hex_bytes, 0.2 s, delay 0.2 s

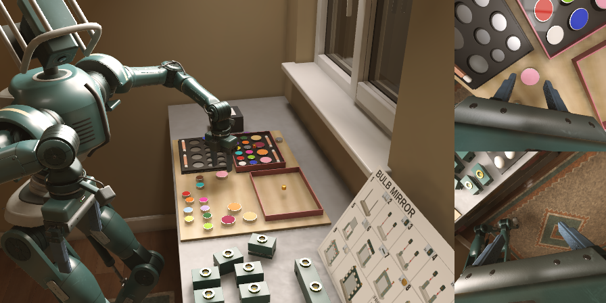R -294 559 681, 0 100 0, -21 0 -98, 110. L -45 821 1415, 0 100 0, 78 1 -62, 57. Base. Camera 878, -2 48 88, 100 3 0

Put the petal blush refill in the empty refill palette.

8008008008008008000007F97FA8918008008007C2800800800
